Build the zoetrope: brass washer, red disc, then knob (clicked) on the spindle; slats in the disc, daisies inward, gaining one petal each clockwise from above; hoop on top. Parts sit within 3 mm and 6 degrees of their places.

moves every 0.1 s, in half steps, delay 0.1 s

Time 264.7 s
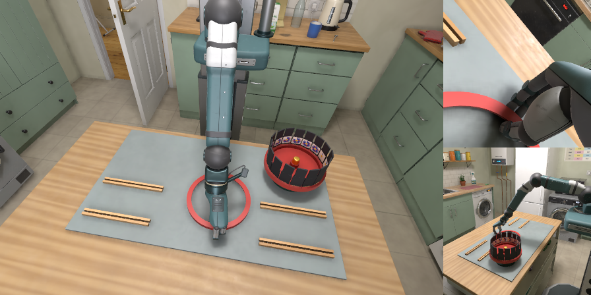C546 R505664321499600503500503400015t514530624i521559626m504560625e503541403

Rt502513497i499492497m500495499
Rt502521494i499488495m500493498
Rt502522493i499486495m500493498
Ri499485494m500492497
hold
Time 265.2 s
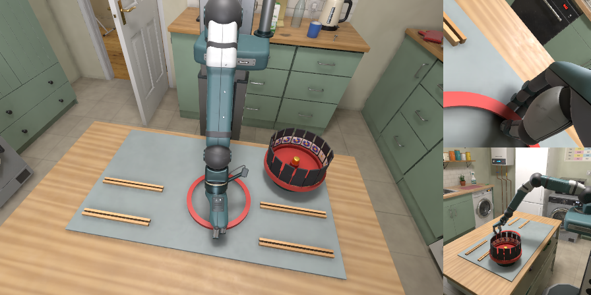C546 R505664321499600503500503400011t515532624i522558626m504559625e503541403

hold
R500482500
R500460502
R502428500
R508406504500498500500
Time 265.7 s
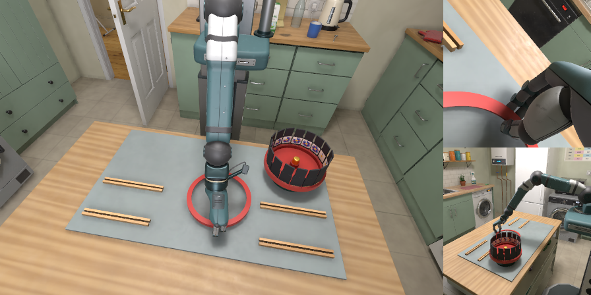C546 R505658321499600503501503400011t515532624i521557626m504558625e503538404

R518392507500496500500
R528390511502494500500
R545394517502492500500
R559402522502490500500
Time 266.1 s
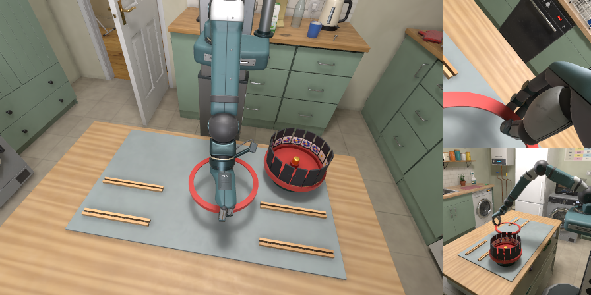C546 R511634324498600503505503400011t515532624i521557626m504558625e506517412

R573414530502488500500
R587428533504484500500
R597446537504482500500
R605462539502480500500
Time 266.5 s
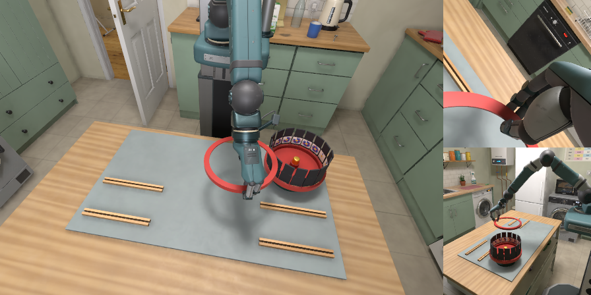C546 R528618331498600504515504401011t515532624i521557626m504558625e513505421

R609474541502480500500
R611478542504480500500
R611482542504478500500
R611482544502478500500
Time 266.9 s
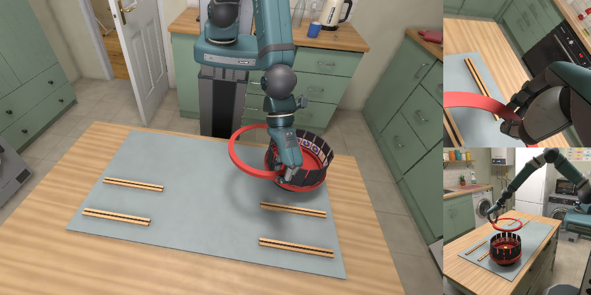C546 R548614338497600505528505404011t515532624i521557626m504558625e519501425

R611486544502478500500
R611490544502478500500
R611498542502480500500
R605506541502480500500
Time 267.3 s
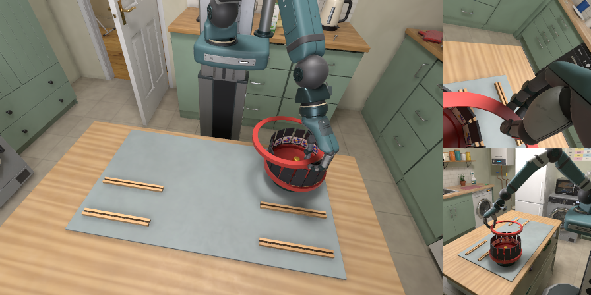C546 R570611347495600505543506410011t515532624i521557626m504558625e528500429

R585520533502484500500
R561534526502490500500
R532540513
R512538506500498500500
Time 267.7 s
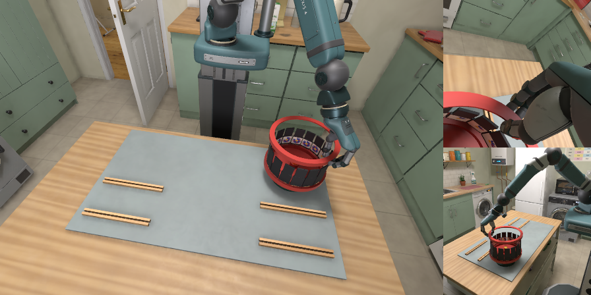C546 R586617353495600506552508415011t515532624i521557626m504558625e537503430

R504522504
R502506502
hold
hold
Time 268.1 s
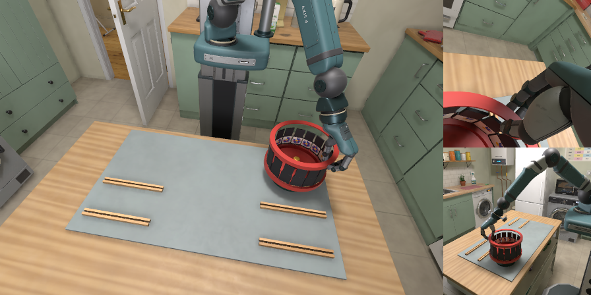C546 R587621353495600505553507415011t515532624i521557626m504558625e538506428

R500506500500496502500
R502514500500492506500
R502514498
R502510498i499487495m501492496
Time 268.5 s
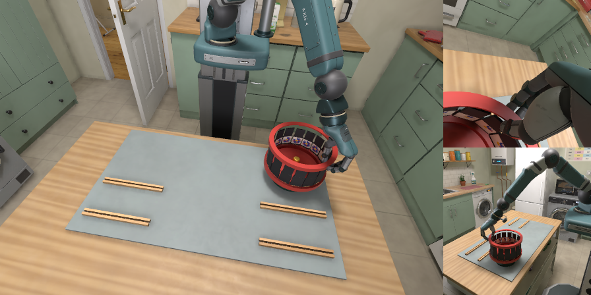C546 R587623353492600505555509417011t515532624i521557626m504558625e539508427

R500508500
R498508502
R498508500
R500508500
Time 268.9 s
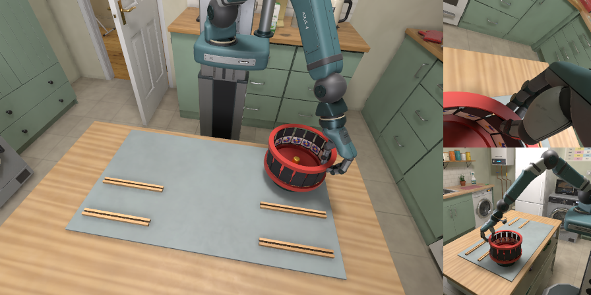C546 R587624353492600505555509417011t515532624i522557626m505558625e539508427

R500506500
hold
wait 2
R500500500t501517494i499490496m500494497
R500502498502502500500t500514496i499492497m500495498
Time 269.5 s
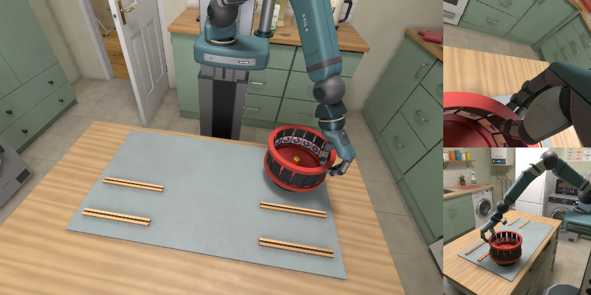C546 R587625353492600505555509417011t515532624i522557626m505558625e540509426

R500504498502504500500t500512497i499493498
R500504498502504500500t500510497i499495498m500496498
Rt500509498i499496499m500496499
Rm500497499
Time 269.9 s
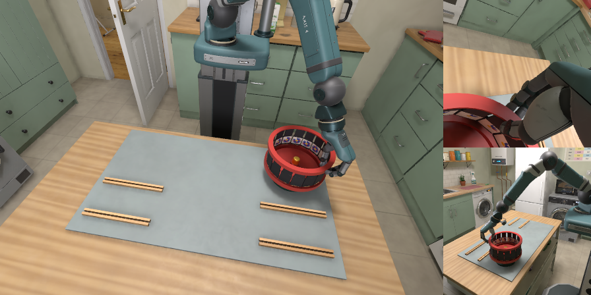C546 R587626352493600507554510416012t514531625i521557626m504558625e540510426

R500500500500500500500t501508498
Ri500496499
Rm500497499
Rt500507498
hold
R500500500i500497499
R502500500m500498499
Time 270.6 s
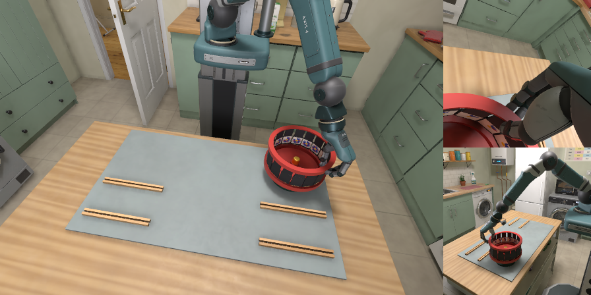C546 R587626352493600507554510416013t514530625i521557626m504558625e540510426

hold
R502500500
hold
hold
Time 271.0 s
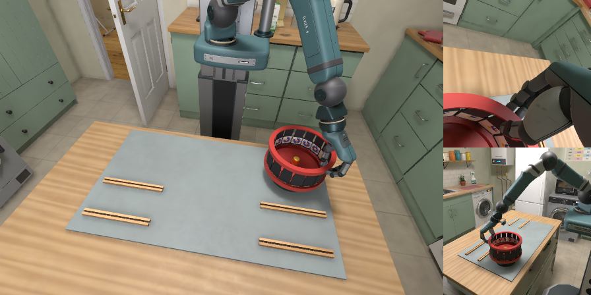C546 R588626352493600507554510416013t514530625i522558626m504558625e540510426

hold
Rt500503499i500498499m500499499
Rt500499500i500499500m500499500
Rt500498500i500502500m500502500
Rt500496500i500505500m500505500
Rt500493500i500512500m500510500
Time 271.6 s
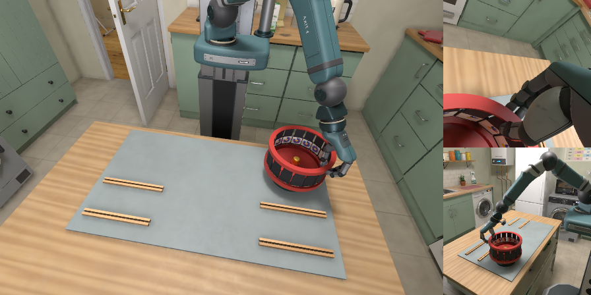C546 R588626352493600507554510416015t514528625i522558626m504559625e540510426

Rt501495500i500510500
Rt501499500i500506500
hold
hold
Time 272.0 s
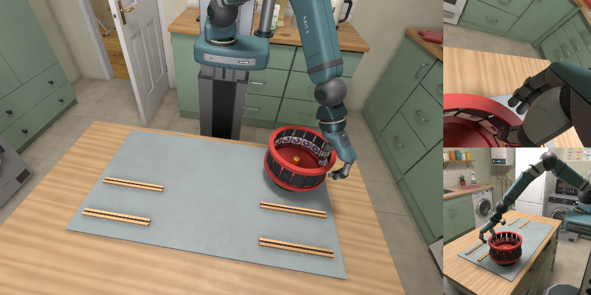C546 R588626352493600507554510416029t515525625i522569626m504569625e540510426

hold
R500490500
R500474500
R500452502
R500430500
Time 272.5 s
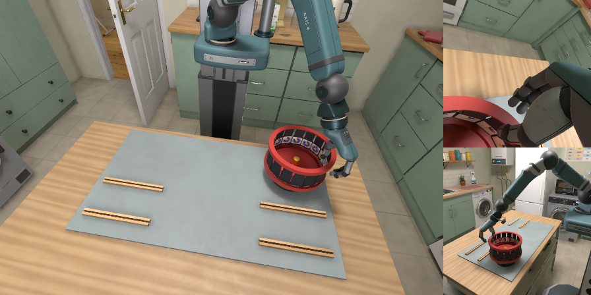C546 R588623352493600507554510416029t515525625i522569626m504569625e540509427

R500428500
R500444500
R500466500
hold
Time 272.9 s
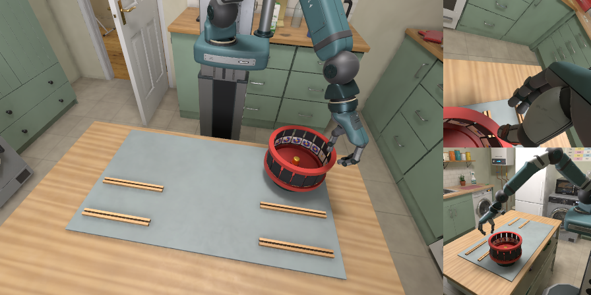C546 R588610352493600507554509416029t515525625i522569626m504569625e537502431

R500496500
hold
hold
hold
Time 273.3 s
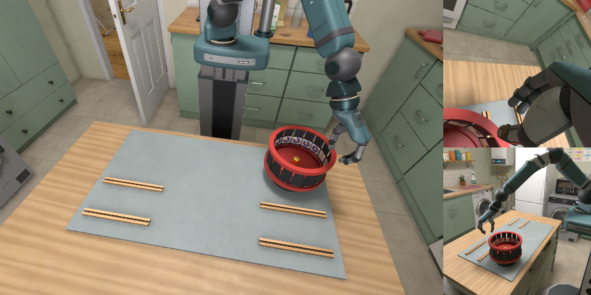C546 R588609352493600507554510416029t515525625i522569626m504569625e537501432

hold
hold
hold
hold
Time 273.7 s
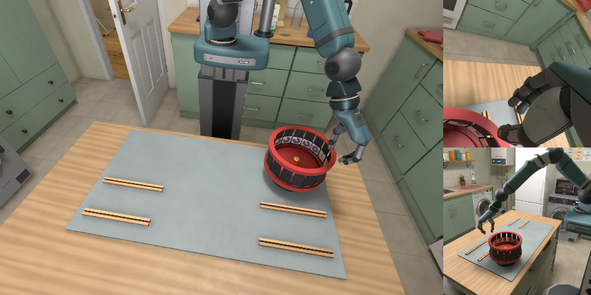C546 R588609352493600507554510416029t515525625i522569626m504569625e537501432

done
